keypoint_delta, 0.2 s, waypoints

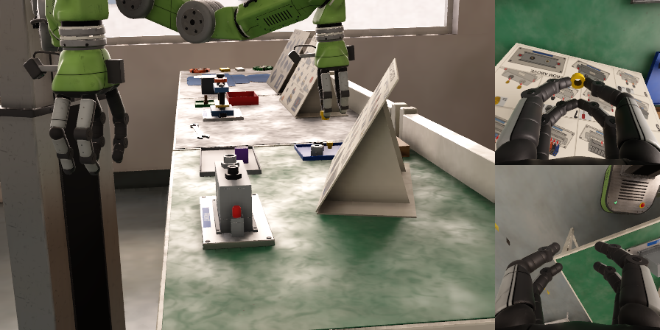R -217 205 874, 0 100 1, 26 0 96, 52, tips 18 -34 147, 18 34 146, -18 34 147, -18 -33 146. L 182 236 1404, 7 100 1, -1 -1 100, 15, tips 18 15 146, 18 -16 146, -18 -5 142, -18 6 142. Base. Camera 412, -1 24 97, 100 3 0

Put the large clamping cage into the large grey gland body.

R500500500501500505499500496i500500501m500500500r500500500 L463505453500499483499499512t500481491i500526486m500516492r500484492 B500500500
